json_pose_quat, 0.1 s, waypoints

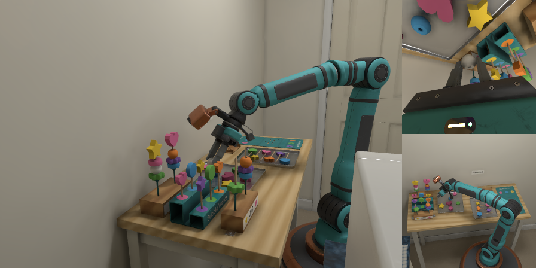R 548 316 103, 44 36 -82, -64 77 0, 32. Camera 355 1215 413, 24 -94 -23, -97 -24 -4
{"arm": {"position": [0.548, 0.316, 0.103], "rotation": [0.280, -0.323, 0.898, 0.101], "gripper": 0.032}}

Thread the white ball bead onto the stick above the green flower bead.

{"arm": {"position": [0.512, 0.390, 0.199], "rotation": [0.258, -0.481, 0.824, 0.152], "gripper": 0.029}}
